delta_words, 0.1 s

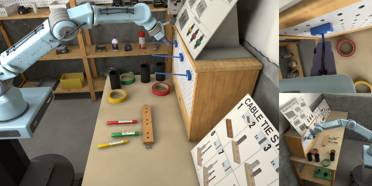R 120 380 954, 64 75 14, -2 19 -98, 3. Camera 643, -3 57 82, 100 5 0

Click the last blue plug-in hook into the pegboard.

R open 15
